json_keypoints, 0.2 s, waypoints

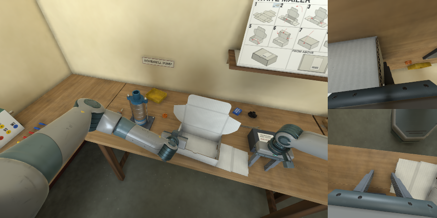R 515 -407 12, 0 0 -100, 16 99 0, 64. L 656 -6 29, 81 -19 -56, 23 97 0, 9. Base. Camera 131 11 729, 70 10 -71, 15 -99 0
{"right": {"points": [514.6, -406.4, 132.1, 507.7, -447.9, 12.3, 521.3, -365.5, 12.0]}, "left": {"points": [559.3, 17.1, 95.2, 659.8, 8.3, 28.6, 653.0, -20.1, 28.6]}, "base": [0.0, 0.0, 0.000]}

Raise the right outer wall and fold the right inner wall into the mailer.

{"right": {"points": [513.2, -401.5, 131.9, 509.5, -443.7, 12.0, 523.1, -360.9, 11.8]}, "left": {"points": [557.5, 15.3, 78.1, 659.8, 5.2, 14.8, 653.9, -20.5, 14.9]}, "base": [0.0, 0.1, 0.000]}
